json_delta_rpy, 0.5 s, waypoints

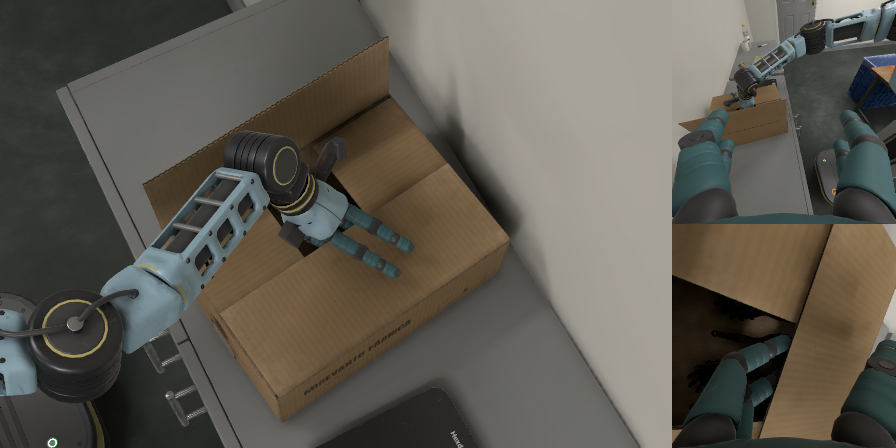R 671 -262 114, 36 -27 -89, 44 -79 42, 78, tips 19 0 127, 19 94 114, -19 94 114, -19 2 124. L 486 90 434, -8 -88 -47, -99 12 -6, 112, tips 19 66 131, 19 -66 131, -19 -66 131, -19 66 131. Camera 412 -737 1423, 18 35 -92, 89 -46 0

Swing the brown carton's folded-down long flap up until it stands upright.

{"right": {"position": {"x": 2.7, "y": -20.8, "z": 75.1}, "rotation": {"roll": -3.2, "pitch": -1.9, "yaw": -0.8}, "grip": 0.69, "thumb": {"thumb_x": 0.0, "thumb_y": 0.2, "thumb_z": -0.1}, "index": {"index_x": 0.0, "index_y": -0.3, "index_z": 0.3}, "middle": {"middle_x": 0.0, "middle_y": -0.3, "middle_z": 0.3}, "ring": {"ring_x": 0.0, "ring_y": 0.3, "ring_z": -0.2}}, "left": {"position": {"x": 0.0, "y": 0.1, "z": 0.0}, "rotation": {"roll": 0.0, "pitch": -0.1, "yaw": 0.0}}}
